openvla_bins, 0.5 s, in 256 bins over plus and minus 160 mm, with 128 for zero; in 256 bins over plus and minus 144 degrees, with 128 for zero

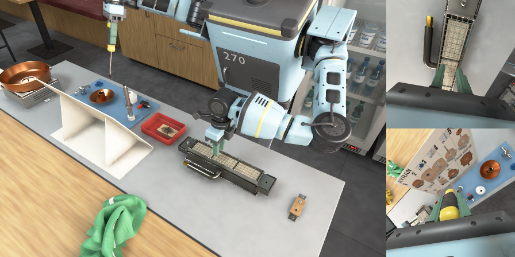R -295 -323 996, -17 89 43, -45 -46 77, 29. L 91 74 981, 1 74 67, 58 -55 60, 27. Base. Camera 802, -1 -74 -67

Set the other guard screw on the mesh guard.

128 128 128 128 128 128 1 206 161 90 128 128 128 62 128 128 128
